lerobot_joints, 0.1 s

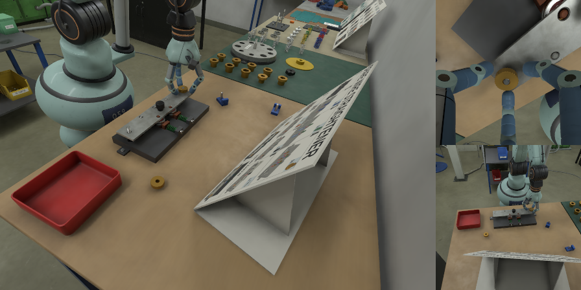R joints -7 -2 132 -2 41 168, 302 36 64, 0 0 -100, -94 -33 0, 42, tips 0 -29 147, 25 14 147, -25 14 147. Torso joints 224. Base. Camera 650 -495 423, -26 68 -68, 88 45 12
{"j1.pos": -6.6, "j2.pos": -2.3, "j3.pos": 132.0, "j4.pos": -1.6, "j5.pos": 40.7, "j6.pos": 168.4, "grip.pos": 30, "thumb_x.pos": 0.0, "thumb_y.pos": -29.2, "thumb_z.pos": 147.0, "index_x.pos": 25.1, "index_y.pos": 14.2, "index_z.pos": 146.5, "middle_x.pos": -25.2, "middle_y.pos": 14.3, "middle_z.pos": 146.5, "t1.pos": 223.6, "forward.pos": 0.0, "left.pos": 0.0, "turn_left.pos": 0.0}

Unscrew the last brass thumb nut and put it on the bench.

{"j1.pos": -6.5, "j2.pos": -2.3, "j3.pos": 131.9, "j4.pos": -1.6, "j5.pos": 40.7, "j6.pos": 168.3, "grip.pos": 23, "thumb_x.pos": 0.0, "thumb_y.pos": -23.2, "thumb_z.pos": 147.0, "index_x.pos": 21.1, "index_y.pos": 12.2, "index_z.pos": 146.5, "middle_x.pos": -21.2, "middle_y.pos": 12.3, "middle_z.pos": 146.5, "t1.pos": 223.6, "forward.pos": -0.1, "left.pos": -0.1, "turn_left.pos": 0.0}
